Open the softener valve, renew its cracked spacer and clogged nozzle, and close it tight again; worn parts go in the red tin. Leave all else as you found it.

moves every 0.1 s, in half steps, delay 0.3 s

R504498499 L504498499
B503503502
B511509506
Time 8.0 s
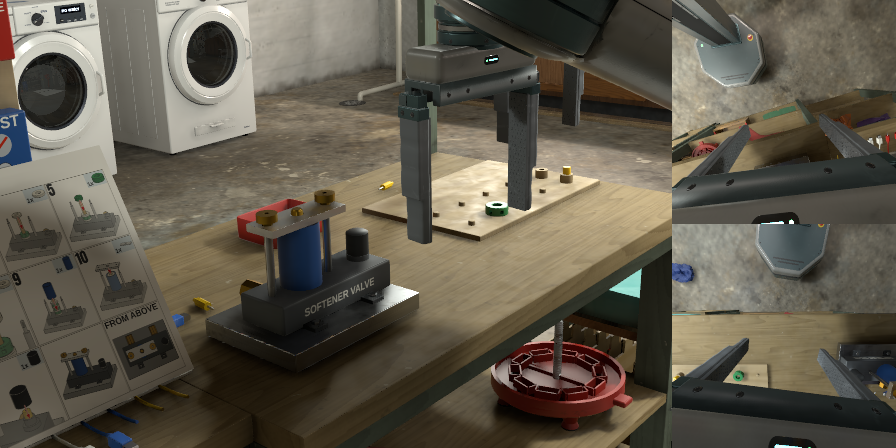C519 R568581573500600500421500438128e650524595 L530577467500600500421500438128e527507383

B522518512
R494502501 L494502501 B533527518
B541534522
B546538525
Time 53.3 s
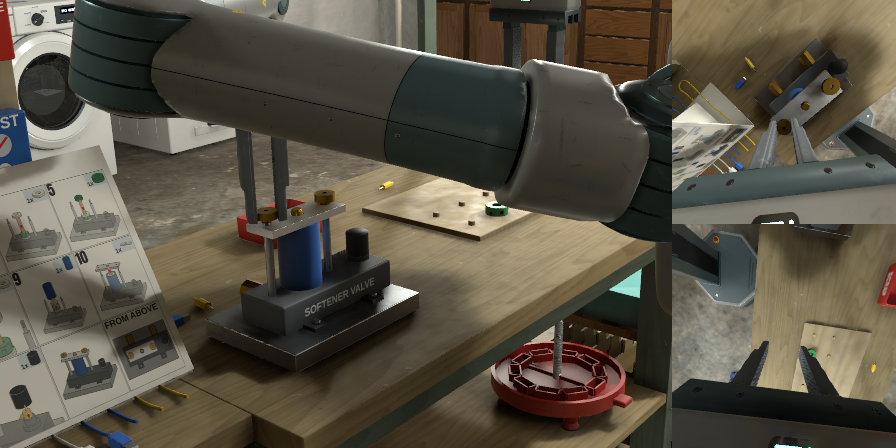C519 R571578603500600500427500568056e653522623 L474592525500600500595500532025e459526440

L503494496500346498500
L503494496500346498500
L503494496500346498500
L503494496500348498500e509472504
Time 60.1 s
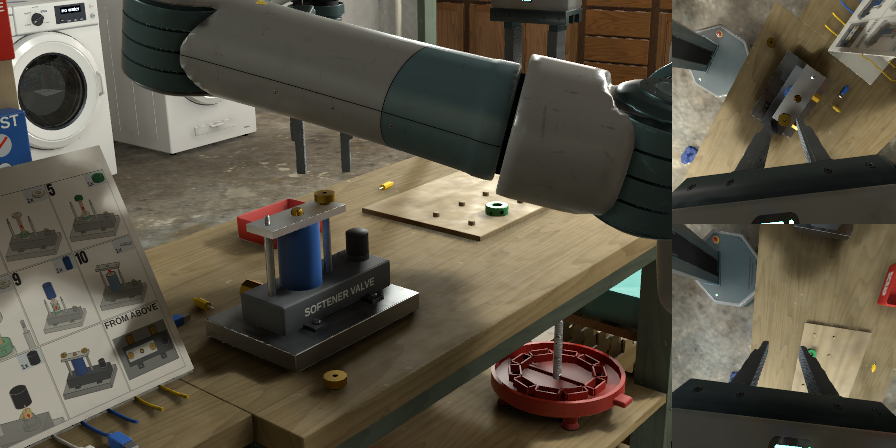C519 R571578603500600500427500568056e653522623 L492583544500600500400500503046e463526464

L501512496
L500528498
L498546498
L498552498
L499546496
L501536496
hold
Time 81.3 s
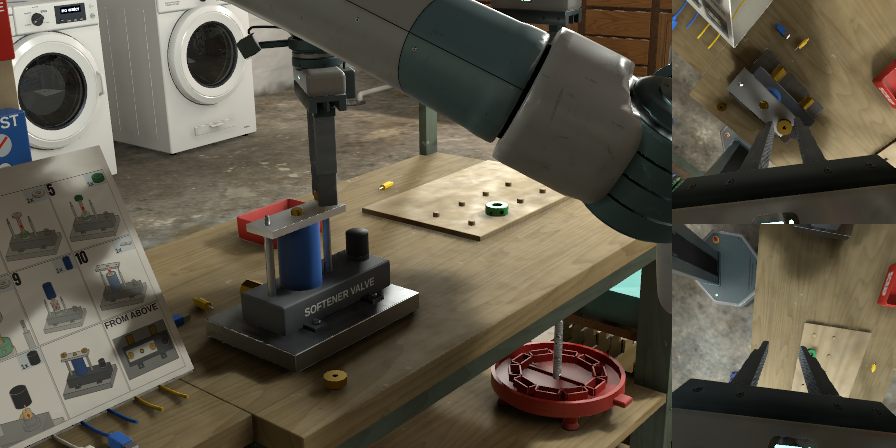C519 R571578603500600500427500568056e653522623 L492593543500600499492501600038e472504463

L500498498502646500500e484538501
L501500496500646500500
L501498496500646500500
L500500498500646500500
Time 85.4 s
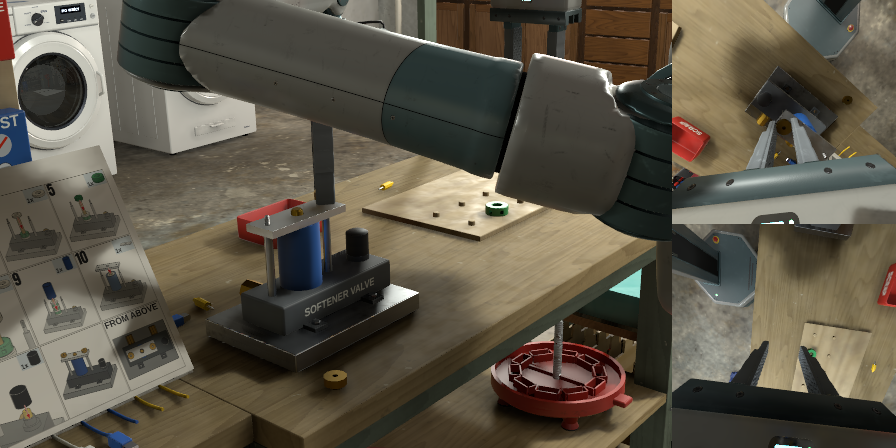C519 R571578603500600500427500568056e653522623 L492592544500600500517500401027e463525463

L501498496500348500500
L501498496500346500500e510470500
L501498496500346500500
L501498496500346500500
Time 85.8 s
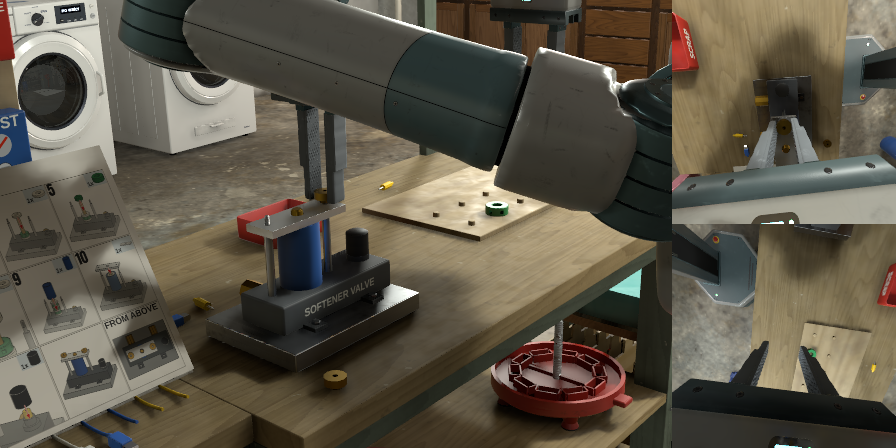C519 R571578603500600500427500568056e653522623 L492592544499600500584500445027e465521463

L501498496500346500500e514466503
L501498496500346500500
L501498496500346500500
L501498496500346500500e518464503
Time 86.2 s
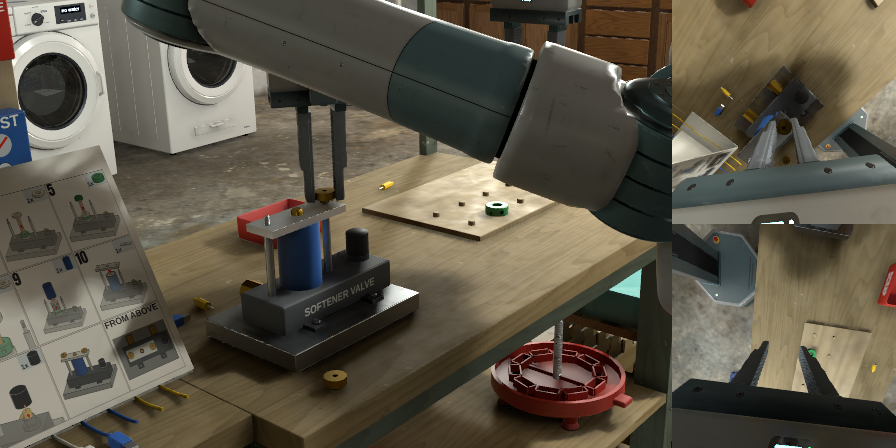C519 R571578603500600500427500568056e653522623 L492592544500600499597501524027e466516463

L501498496500346500500
L501498496500346500500
L501498496500348500500
L501498496500348500500e523458506
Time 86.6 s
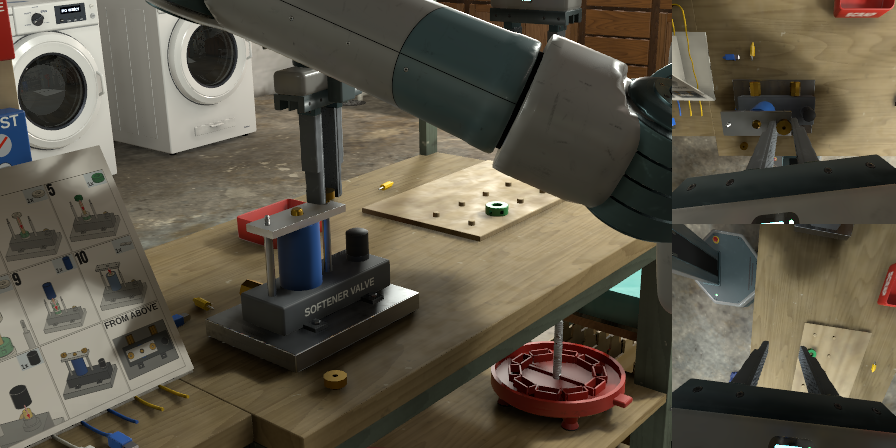C519 R571578603500600500427500568056e653522623 L492592544500600499548501588027e469510463

L501498496500348500500
L501498496500354500500
L501498496500392500500
L501498496500436500500
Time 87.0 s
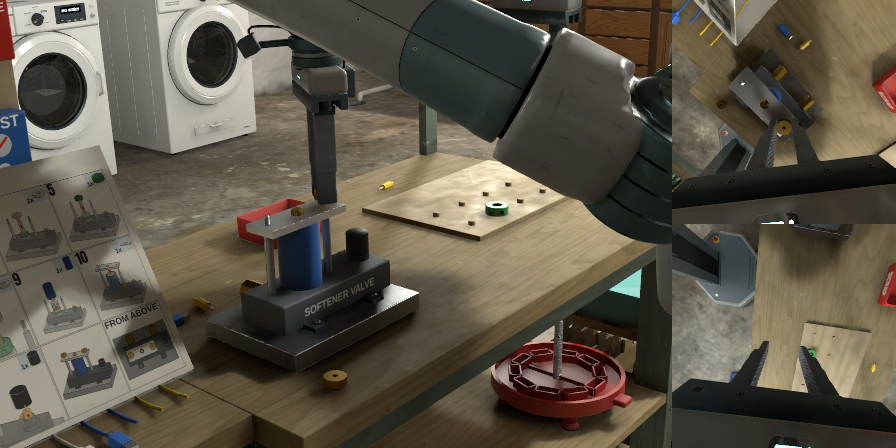C519 R571578603500600500427500568056e653522623 L492592544500600500469501595027e472504463

hold
hold
hold
hold
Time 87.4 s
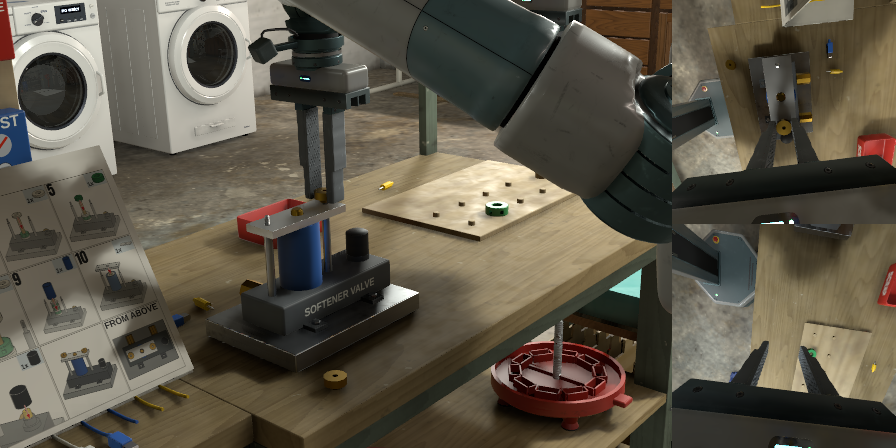C519 R571578603500600500427500568056e653522623 L492592544500600500423500564027e475498464

L501498496500500500511
hold
L500498498
hold
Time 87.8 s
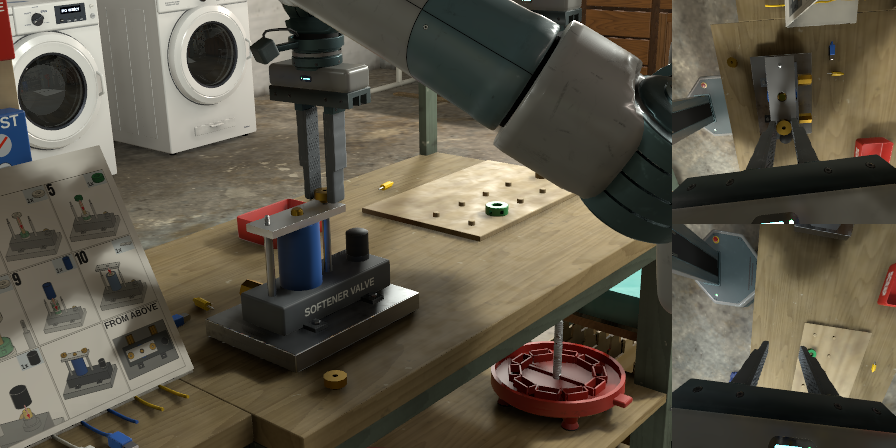C519 R571578603500600500427500568056e653522623 L492592544500600500422500562028e476498464

L500498498500506500500
L500498498500544500500
L500498498502586500500
L500500498502620500500
L501500496502636500500e476542498
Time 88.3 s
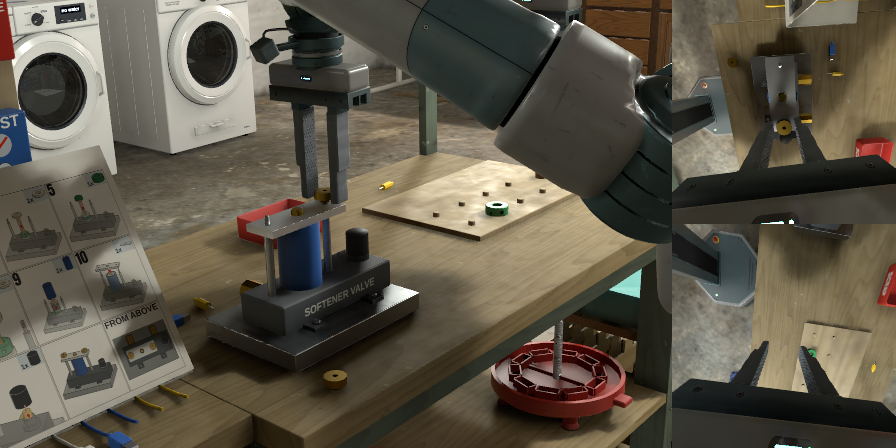C519 R571578603500600500427500568056e653522623 L492592544500600500422501563038e476498464

L501500496500642500500
L501498496500646500500
L500498498500646500500
L500498498500646500500
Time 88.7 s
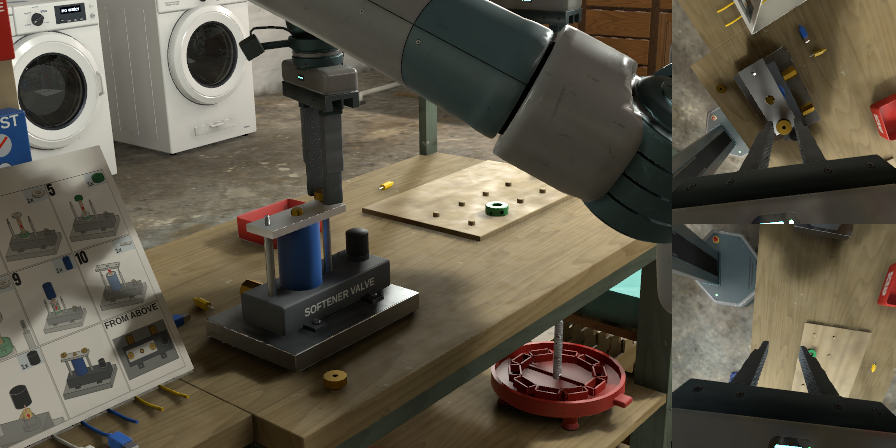C519 R571578603500600500427500568056e653522623 L492592544500600500464500593038e472503463

L500498498500646500500e484538501
L499500496502646500500
L501498496502646500500
L501500496502646500500
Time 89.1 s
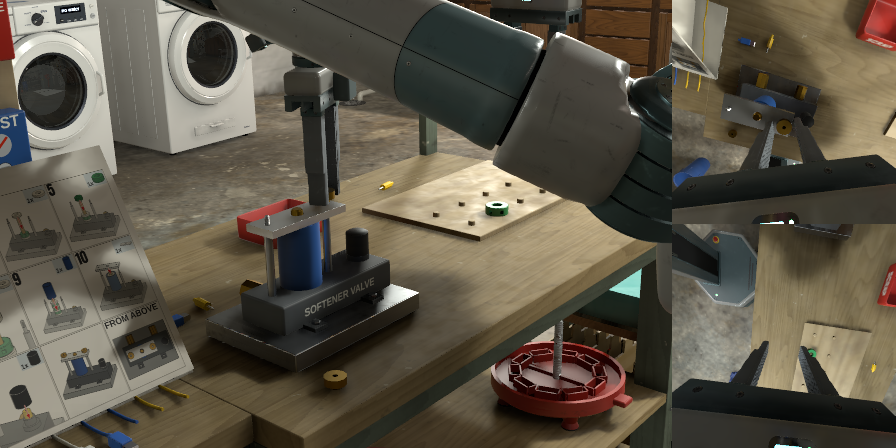C519 R571578603500600500427500568056e653522623 L492592544500600499540500592038e469509463

L500498498500646500500e489532504
L500500498500646500500
L500498498500646500500
L500498498500646500500
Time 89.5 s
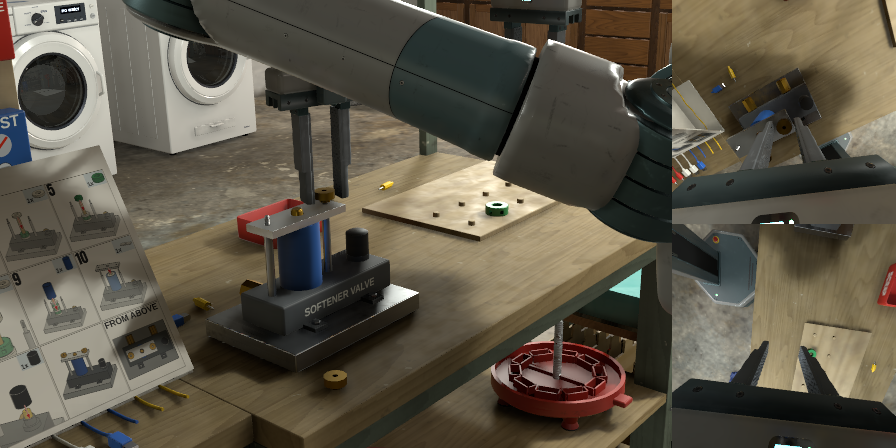C519 R571578603500600500427500568056e653522623 L492592543500600500593500537038e467515462

L501498496500646500500e491530504
L500498498502646500500
L501500496500648500500
L501500496500648500500
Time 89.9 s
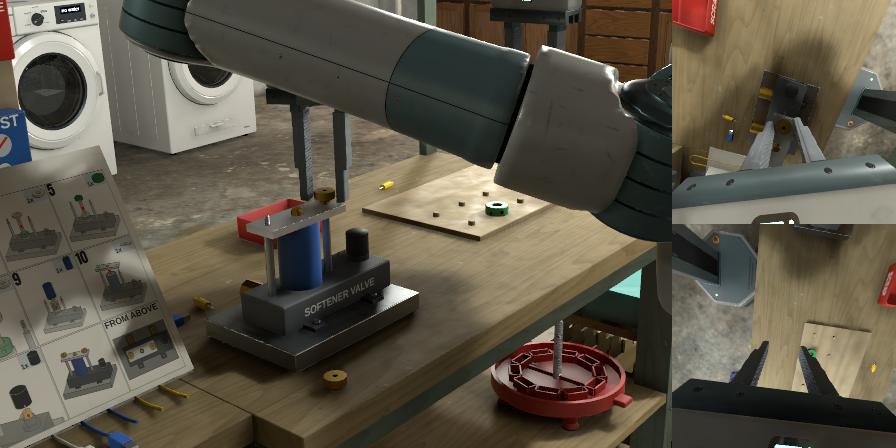C519 R571578603500600500427500568056e653522623 L492592544500600500592500460038e465520463

L500500498500646500500e495526505
L500498498500646500500
L500498498502646500500
L500498498502640500500
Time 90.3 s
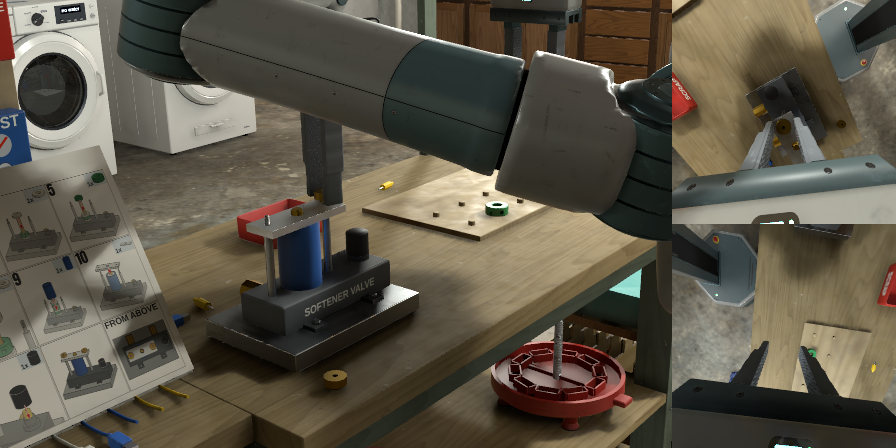C519 R571578603500600500427500568056e653522623 L492592543500600500536500407038e464524463

L500498498500602500500
L501500496500560500500
hold
L503498496500508502462
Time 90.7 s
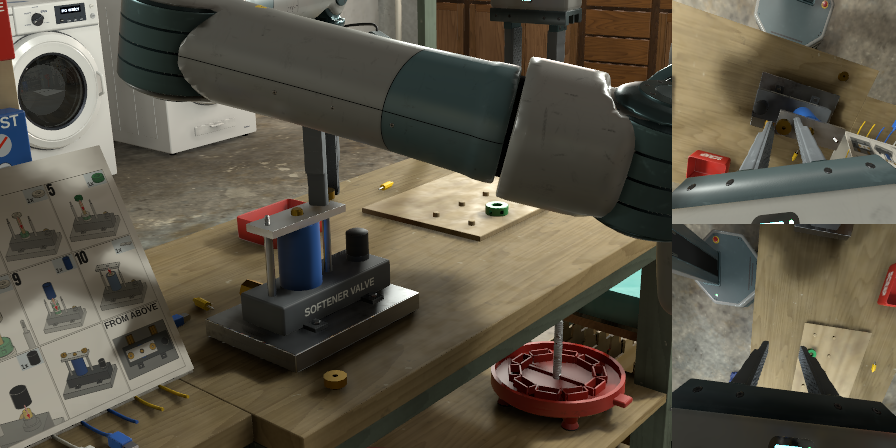C519 R571578603500600500427500568056e653522623 L492592544500600501460501408038e463528463

hold
L501498496
L501498496500500500500
L501498496500498500500
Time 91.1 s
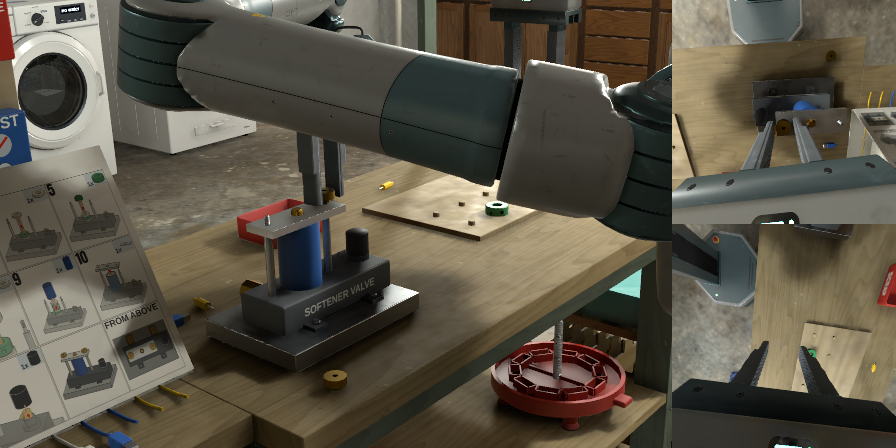C519 R571578603500600500427500568056e653522623 L492592544500600501438501422027e462530463

L501494496500484500500
L501492496500464500500e504488503
L501492496500428500500e506480503
L501492496500396500500e506476501
L501492496500372500500e506476501
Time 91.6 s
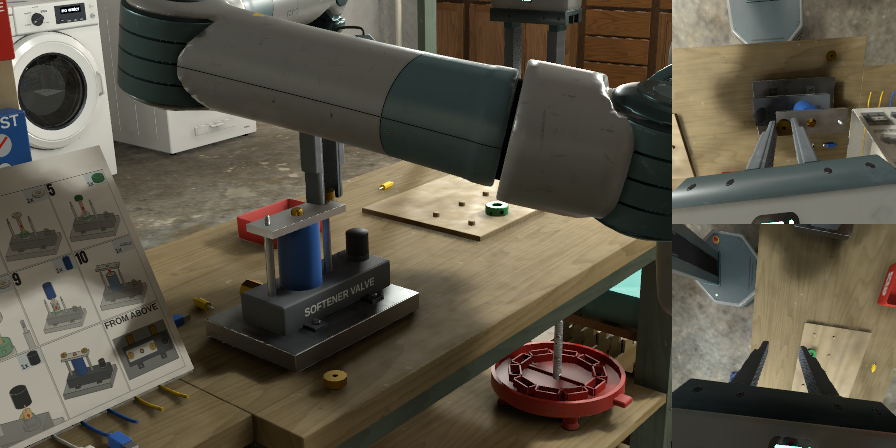C519 R571578603500600500427500568056e653522623 L492592544500600500439500421027e462530463

L501492496500362500500e507474503
L501492496500358500500e507476503
L501492496500356500500e508474501
L501492496500356500500e509474504
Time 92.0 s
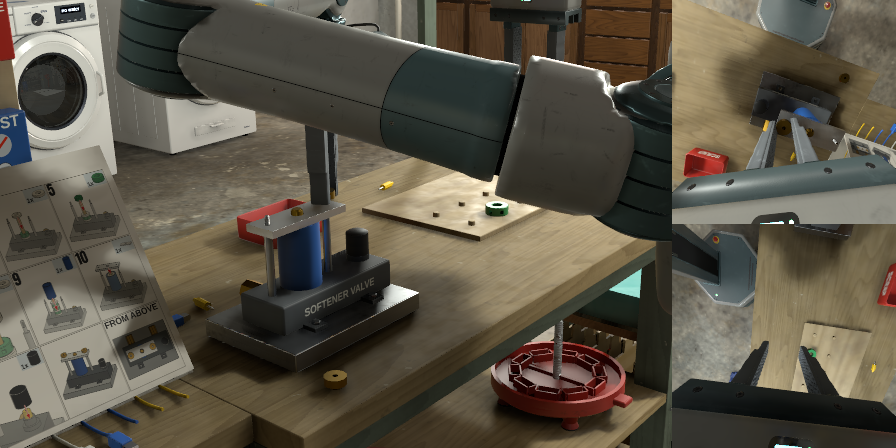C519 R571578603500600500427500568056e653522623 L492592544500600500481500402027e463526463

L501492496500356500500e510472502
L501492496500356500500e510472502
L501492496500356498500e510472502
L501492496500356498500e510472502
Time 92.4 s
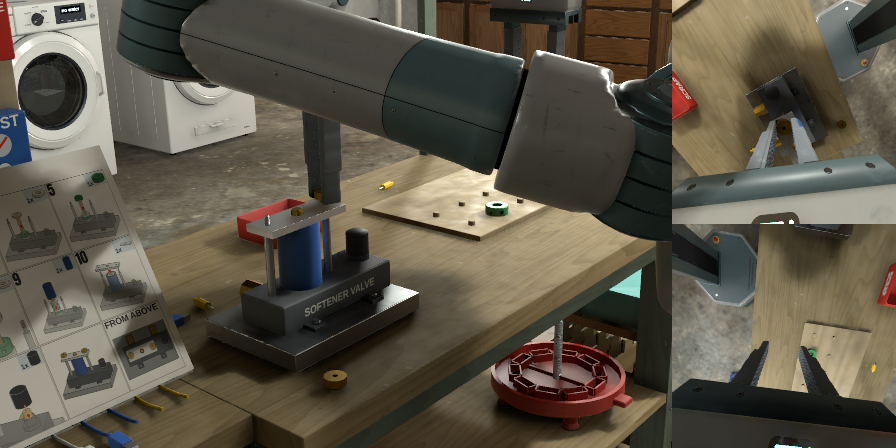C519 R571578603500600500427500568056e653522623 L492592544499600500554500416027e464522463

L501492496500356500500e512470502
L501492496500356500500e512470502
L501492496500354500500e514468503
L501492496500354500500e514468503
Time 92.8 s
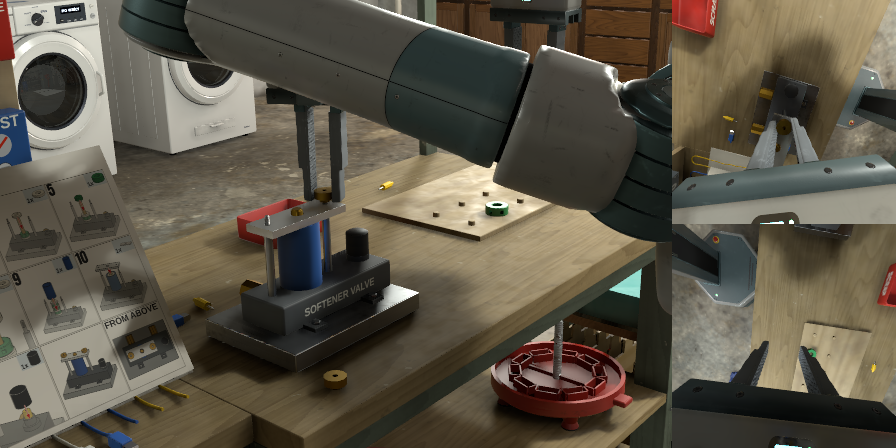C519 R571578603500600500427500568056e653522623 L492592544500600500597500477027e466518463

L501492496500356500500e516466503
L501492496500356500500e516466503
L501492496500356500500e517464505
L501492496500356500500e517466505
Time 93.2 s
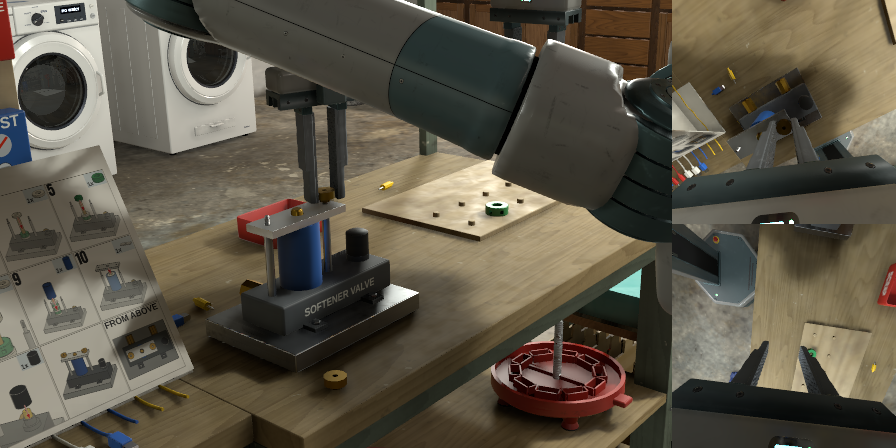C519 R571578603500600500427500568056e653522623 L492592544500600500585500552027e467513463

L501492496500356500500e520462504
L501492496500356500500e521462506
L501492496500362500500e523462506
L501494496500398500500e517472505
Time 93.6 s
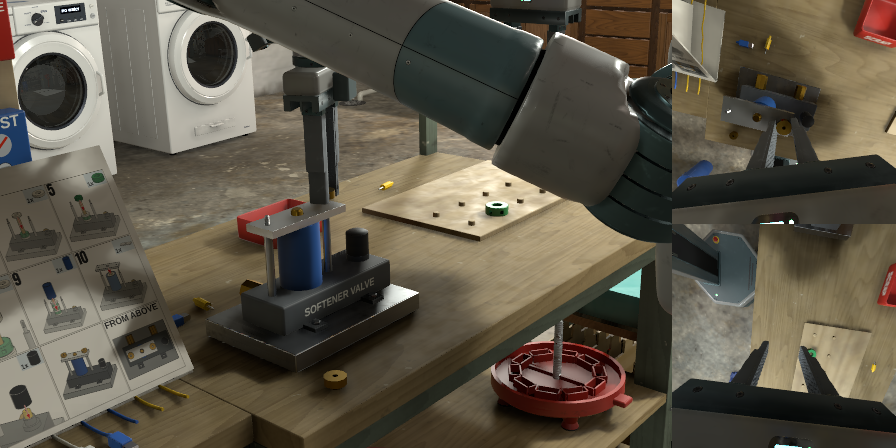C519 R571578603500600500427500568056e653522623 L492592544500600499525501597027e470507463

hold
hold
L500500498500492500500
L500498498
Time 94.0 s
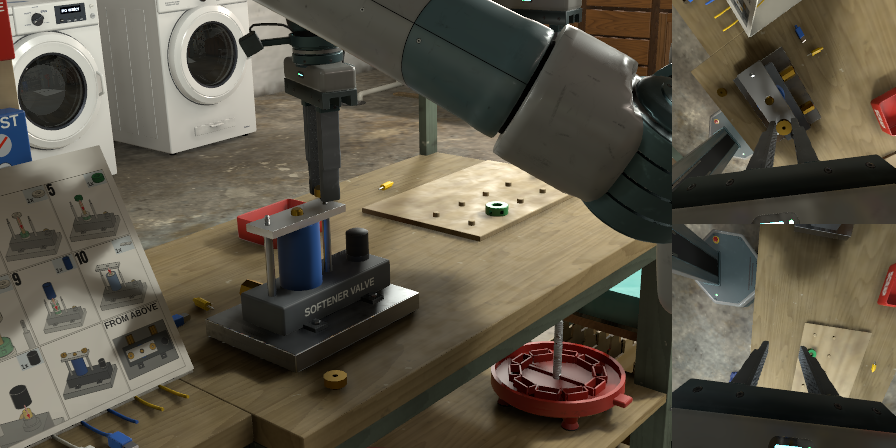C519 R571578603500600500427500568056e653522623 L492591543500600500454500589027e473501463

hold
hold
L500478498500510500500
L501460492500524500500
